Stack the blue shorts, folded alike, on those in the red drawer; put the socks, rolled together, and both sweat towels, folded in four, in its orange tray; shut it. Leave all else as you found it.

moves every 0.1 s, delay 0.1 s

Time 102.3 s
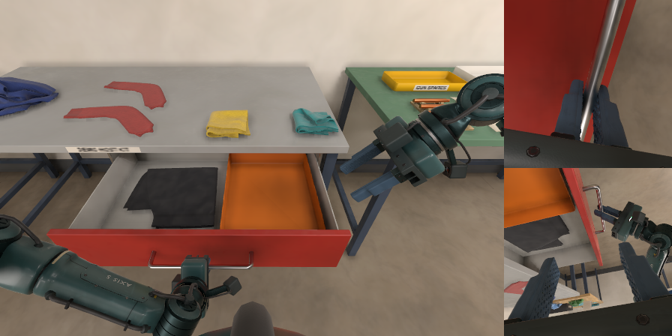C541 R541580329433574500500500400060e623546269 L466647324500564577500577436012e401575292 E500541

L497500494
L497500493
L497500493
L497500493
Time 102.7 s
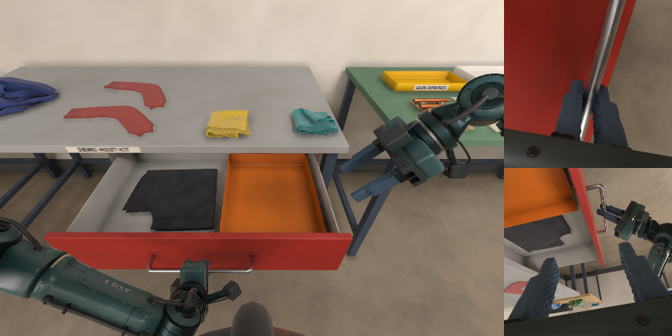C541 R541580329433574500500500400060e623546269 L466647321500564577500577436012e401576291 E500541

L497500493
L497500493
L497500493
L497500493
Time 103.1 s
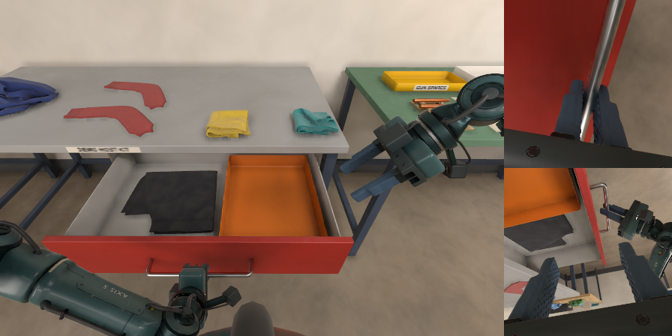C541 R541580329433574500500500400060e623546269 L466647319500564577500577436012e401577290 E500541

L497500493e500500500
L497500493e500499501
L497500493
L497500494
